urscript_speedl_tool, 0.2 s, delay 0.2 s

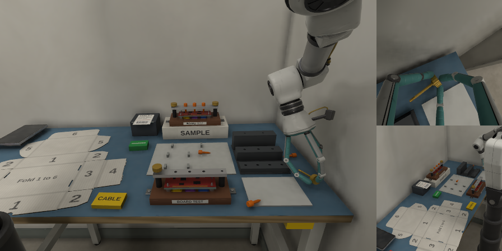R 353 400 490, 31 88 -37, -81 4 -58, 17, tips 0 -20 199, 5 3 195, -16 11 199. Base. Camera 435, -2 41 91, 100 4 0

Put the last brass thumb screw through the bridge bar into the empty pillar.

speedl(in_tool([-0.150, 0.084, -0.113, 0.29, -0.06, -0.54]), a=5)
rq_move(252)
set_thumb([0.000, 0.000, 0.000])
set_index([0.000, 0.000, 0.000])
set_middle([0.000, 0.000, 0.000])
set_base([0.000, 0.000, 0.00])
